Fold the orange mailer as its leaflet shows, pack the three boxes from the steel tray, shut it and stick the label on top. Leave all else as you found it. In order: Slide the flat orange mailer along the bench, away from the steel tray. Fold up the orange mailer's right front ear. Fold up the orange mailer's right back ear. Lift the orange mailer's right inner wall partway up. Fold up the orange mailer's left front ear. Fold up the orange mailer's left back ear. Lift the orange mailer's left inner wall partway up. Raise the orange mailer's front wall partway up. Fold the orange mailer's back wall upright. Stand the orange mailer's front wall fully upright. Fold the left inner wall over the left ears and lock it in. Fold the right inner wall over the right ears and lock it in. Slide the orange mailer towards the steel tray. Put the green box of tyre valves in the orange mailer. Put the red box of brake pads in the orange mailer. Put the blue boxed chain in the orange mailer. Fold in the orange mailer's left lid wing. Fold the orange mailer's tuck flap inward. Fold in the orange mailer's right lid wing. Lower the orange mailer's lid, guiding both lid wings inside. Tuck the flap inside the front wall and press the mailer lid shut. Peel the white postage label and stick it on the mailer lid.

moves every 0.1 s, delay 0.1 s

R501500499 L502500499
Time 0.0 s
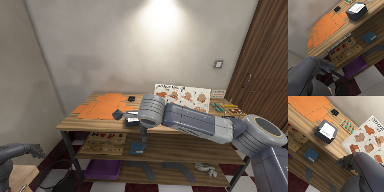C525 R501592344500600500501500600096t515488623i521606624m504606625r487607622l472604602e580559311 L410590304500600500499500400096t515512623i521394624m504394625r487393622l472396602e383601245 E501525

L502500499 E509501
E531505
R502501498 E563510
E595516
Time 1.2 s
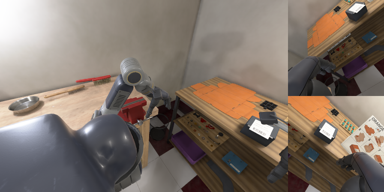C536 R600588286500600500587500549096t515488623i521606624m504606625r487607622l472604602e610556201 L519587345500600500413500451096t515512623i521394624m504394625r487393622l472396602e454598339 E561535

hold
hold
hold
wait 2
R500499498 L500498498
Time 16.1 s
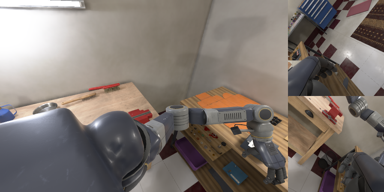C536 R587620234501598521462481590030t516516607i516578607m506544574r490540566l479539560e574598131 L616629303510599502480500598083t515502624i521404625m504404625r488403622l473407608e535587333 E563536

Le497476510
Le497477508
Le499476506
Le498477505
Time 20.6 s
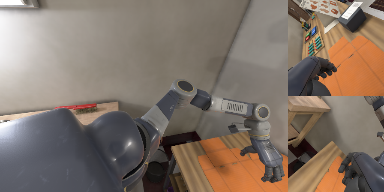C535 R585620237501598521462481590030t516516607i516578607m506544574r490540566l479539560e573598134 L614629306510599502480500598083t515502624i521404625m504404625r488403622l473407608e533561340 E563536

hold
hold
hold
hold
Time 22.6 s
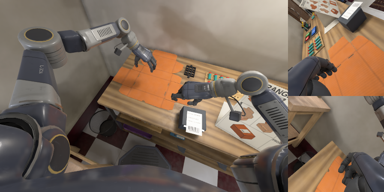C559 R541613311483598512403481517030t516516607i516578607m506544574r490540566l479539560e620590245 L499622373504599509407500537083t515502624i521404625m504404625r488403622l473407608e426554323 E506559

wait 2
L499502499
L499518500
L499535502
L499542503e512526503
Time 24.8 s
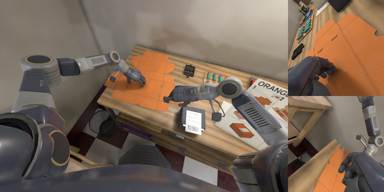C559 R534625314483598512403481516030t516516607i516578607m506544574r490540566l479539560e616597250 L483655367503599512402501520082t508499625i521402625m504403625r488403622l473407608e412571317 E506559

R489515503 L475511477498494501500t508501500i501504501m500501500e476498484
R489515503 L476511476498495501500t504494501i500506501m500502500e478497484
R490515503500499499500 L476511475498495501500t503493501
R490516504 L477511475498495500500t505496501i500505501m500502500
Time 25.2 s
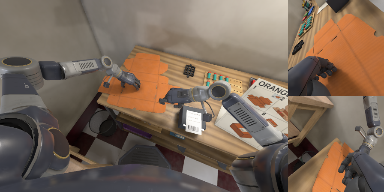C559 R530632315483598511403481515030t516516607i516578607m506544574r490540566l479539560e614600252 L475655359502599512401501511081t510499624i520402625m504404625r488403622l473407608e401568310 E506559

R490516504 L477510475498495500500t507500501i501504501m500501500
R490516503 L477510475498495501500t510502501
R491515503e495504505 L479511476498496501500t510504501e485497484
R490515503500499500500 L486513484i501503500
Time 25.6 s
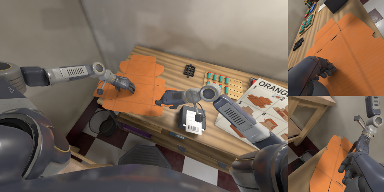C559 R526639317483598511403482514030t516516607i516578607m506544574r490540566l479539560e611603254 L467655350502599512400501504076t505494624i520402625m504404625r488403622l473407608e392566302 E506559

R491515504 L493515492498499501500t510506500m501500500
R494510502
L495515495t511506501
hold
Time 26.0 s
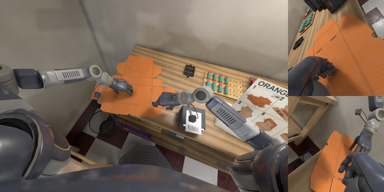C559 R523645319483598511403482513030t516516607i516578607m506544574r490540566l479539560e609605257 L465655348501599513400501502077t504495623i519402624m503405625r488403622l473406608e390565301 E506559

Lt511506501
hold
hold
R498499501
R497498502
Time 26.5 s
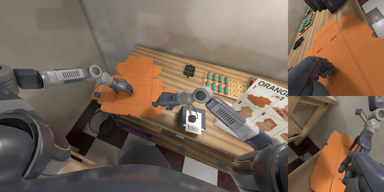C559 R523645319483598511403481513030t516516607i516578607m506544574r490540566l479539560e609605257 L465655348501599512400501502077t504495624i519402624m504405625r488403622l473406607e390565301 E506559

R497498502 L495515495
hold
R498500500
hold
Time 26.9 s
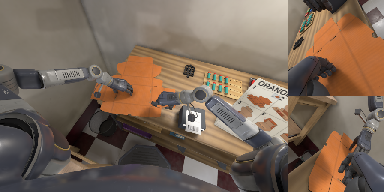C559 R522645319483598511403482513030t516516607i516578607m506544574r490540566l479539560e609605258 L465655348501599512400501502077t504495624i519402624m504405625r488403622l473406607e390565301 E506559

hold
R497503499 L492515491498498501500
R494508499500501500500 L488515487498495501500
R492510499 L484515483497494501500
R492510498500501500500 L482515481497493501500
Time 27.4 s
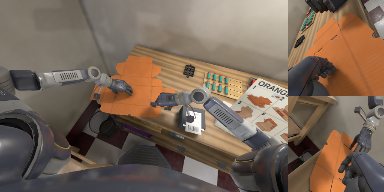C559 R521647319483598511403481514030t516516607i516578607m506544574r490540566l479539560e608606257 L463655346501599513400502498076t502493623i519401624m503403625r488403622l473406607e389564299 E506559

R494507498 L482515481497493501500
L483515482497493501500
hold
L494515495497500501500
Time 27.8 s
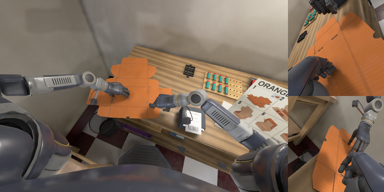C559 R519650318483598511403481515030t516516607i516578607m506544574r490540566l479539560e607607257 L459656342500599513401502489076t500493623i520401624m504403625r488403622l473406607e385562293 E506559

L497515497
L496515497e504506505
hold
hold
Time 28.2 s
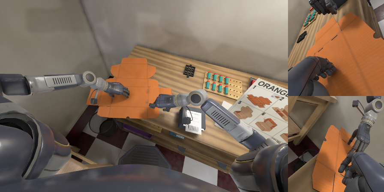C559 R520650319483598511403481515030t516516607i516578607m506544574r490540566l479539560e607608257 L459656342501599513401502490076t502494623i520402624m504404625r488403622l473406607e385562294 E506559

hold
hold
R494513499
R490526497
R491524498
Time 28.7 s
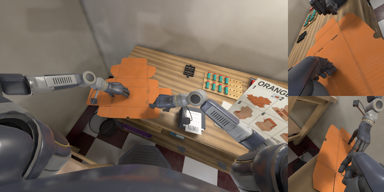C559 R519652318483598511403481515030t516516607i516578607m506544574r490540566l479539560e606608257 L459656342501599513401502490076t502494623i520402624m504404625r488403622l473406607e385562294 E506559

R494514500
R491506501
R488501501
R489500500500501500500
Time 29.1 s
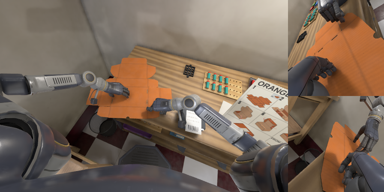C559 R515659318483598511403481515030t516516607i516578607m506544574r490540566l479539560e603611257 L459656342501599513401502490076t502494623i520402624m504404625r488403622l473406607e385562294 E506559

R490500500 L495515496
R491498500t500503499
R491494500t500504499e501498505
R491489500t500506498
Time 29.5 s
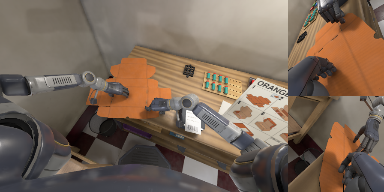C559 R514658318484598511403482516033t516512608i516578607m506544574r490540566l479539560e602612258 L459656342501599513401502490076t502496623i520403624m504405625r488403622l473406607e384562294 E506559

R492485500
R490483500t499507497
R486481500t499507496
R480480501t499507496
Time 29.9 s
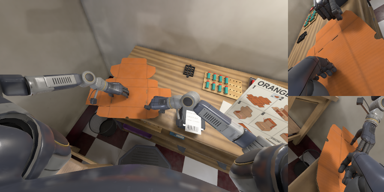C559 R512653318484598512403482516033t517513608i516578607m506544574r490540566l479539560e603610260 L459656342501599513400502490077t502496623i520404625m504405625r488403622l473406607e384562294 E506559

R475480501t498507496
R471485501t498506497
R469492502
R471499503501500503500t499500500
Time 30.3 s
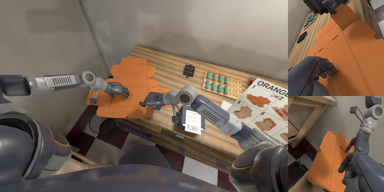C559 R505643318483598512403482515025t516521605i516578607m506544574r490540566l479539560e601609268 L459656343501599513401502490077t502496623i520404625m504405625r488403622l473406607e385563294 E506559

R473504504501499506500t499497501
R476510505502499510500t499495502
R477513505502499514500t500494502
R478513503502499515500t500495501
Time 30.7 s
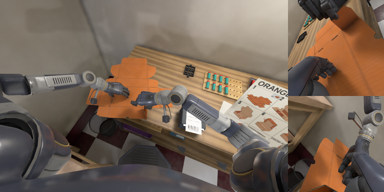C559 R493644319475596513405474514026t515520605i516578607m506544574r490540566l479539560e595613270 L459656342501599513400502490077t502496623i520403624m504404625r488403622l473406607e385562294 E506559

R479515502503499514500
R481520501502499510500t501497501
R485523501501500506500e487511492
R491515500501500503500e493506495
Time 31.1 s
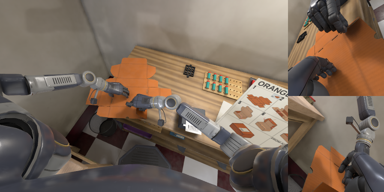C559 R484651320457589515411455512030t515516607i516578607m506544574r490540566l479539560e589620264 L459656342501599513400502490077t502496623i520403624m504404625r488403622l473406607e385562294 E506559

R496505500e497502498
R498503500e499501499
Rt501500500e499501499
hold
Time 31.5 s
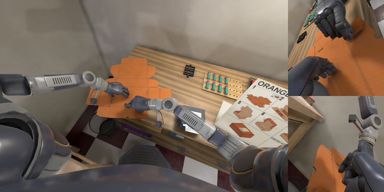C559 R482654320455588516413453511031t515515607i516578607m506544574r490540566l479539560e587621263 L459656342501599513400502490077t502496623i520403624m504405625r488403622l473406607e385562294 E506559

Rt502500500
R499500501
R500483507
R503465514
R509462519t501501499e511485522
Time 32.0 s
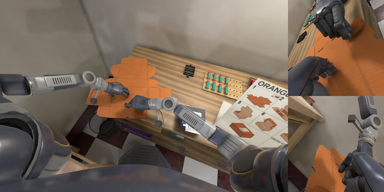C559 R482651321455588516412453511031t517515607i516578607m506544574r490540566l479539560e588620265 L459656342501599512400502490077t502496623i520403624m504405625r488403622l473406607e385562294 E506559

R514469522500500499500t500501500
R520482528499500496500t499501500
R525495533498501493500
R528502536498501492500
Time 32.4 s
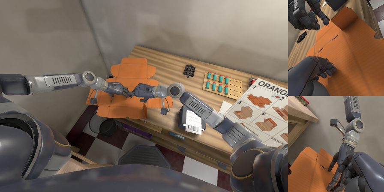C559 R488638331457589515411455511030t517516607i516578607m506544574r490540566l479539560e592613274 L459655342501599512400502490077t502496623i520403624m504405625r488403622l473406607e385562294 E506559

R530504537499501492500
R530505537499501492500e505481520
R530506537499501491500e503479521
R530506537499501491500e500481520
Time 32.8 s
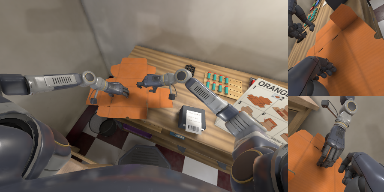C559 R502639347468594514407467514030t516516607i516578607m506544574r490540566l479539560e594606283 L459655342501599512400502490077t502496623i520403624m504405625r488403622l473406607e385562294 E506559

R529506536498501492500e496483520
R525512533499501493500e493487518
R520520530499501494500
R512531524
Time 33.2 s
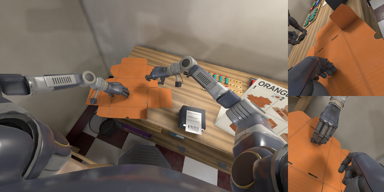C559 R515643363480597512404478515030t516516607i516578607m506544574r490540566l479539560e592598292 L459656342501599512400502490077t502496623i520403624m504405625r488403622l473406607e385562294 E506559

R505537519
R499531511
R496520504501500499500
R491509501
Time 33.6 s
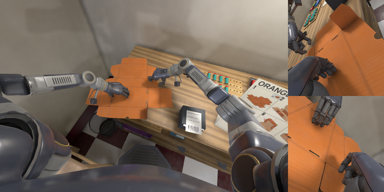C559 R518657371483598511403481516030t516516607i516578607m506544574r490540566l479539560e584600296 L459656342501599512400502490077t502496623i520403624m504405625r488403622l473406607e385562294 E506559

R488502500
R490500500
R490500500
R491497500
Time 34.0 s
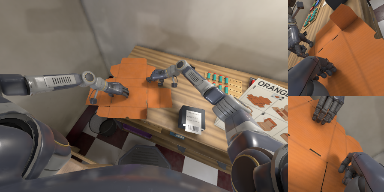C559 R516659371484598512403482516032t516514608i516578607m506544574r490540566l479539560e582601297 L459656342501599512400502490077t503497623i520404625m504405625r488403622l473406607e385562294 E506559

R492494499t501503498e502496502
R493489499t501504498
R492485499t501505497
R490483499
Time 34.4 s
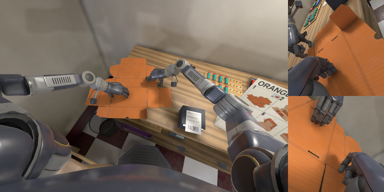C559 R515656371484598512403482516032t515513608i516578607m506544574r490540566l479539560e582599297 L459655342501599512401502490078t503498623i520404625m504405625r488403622l473406607e385562293 E506559

R486482499t501505497
R481481499
R476481499t501504498
R471485499t501503498
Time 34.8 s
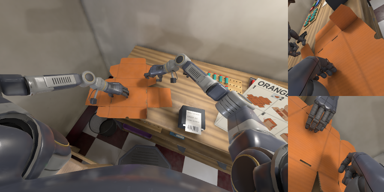C559 R512648372484598512403482516029t515516607i516578607m506544574r490540566l479539560e583597299 L459656342501599512401502490078t503498623i520404625m504405625r488403622l473406607e384562294 E506559

R469491500e489493510
R470498501500500503500t502499500e488498507
R472504502501500507500t502497501
R475510503502499511500t501496501
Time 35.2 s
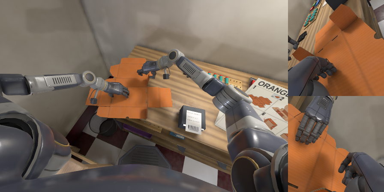C559 R500642372482598512403480516025t516521605i516578607m506544574r490540566l479539560e580593303 L459656342501599512401502490078t503497623i520404625m504404625r488403622l473406607e385562294 E506559

R478515503502499513500t501494501
R478516502502499515500t500495501
R479516501503499513500
R481521500502499510500t499497500
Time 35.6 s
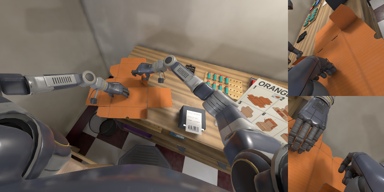C559 R490646373464592514408462513029t517517607i516578607m506544574r490540566l479539560e572601301 L459655342501599512400502490078t504497623i520404625m504404625r488403622l473406607e385562294 E506559

R485523500501500507500
R491516500
R497505500501500501500
R499503500
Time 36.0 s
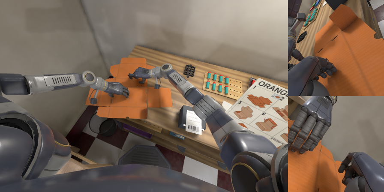C559 R483653373454588516413452512031t516515607i516578607m506544574r490540566l479539560e564606299 L459655342501599512401502490078t504497623i520404625m504404625r488403622l473406607e385562294 E506559

Rt500500499
hold
R500499500
R502480498t499500499e514496500
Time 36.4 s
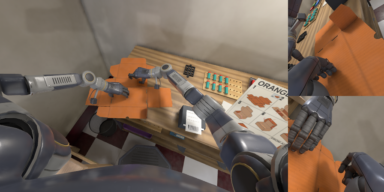C559 R483653374455588516413453512031t516515607i516578607m506544574r490540566l479539560e564606299 L459655342501599512401502490078t503497623i520404625m504404625r488403622l473406607e385562294 E506559

R506459495t499500499e526492500
R514455492499499499500e530490498
R521464489499499498500e529491497
R531479484498498495500t501500500e531493492
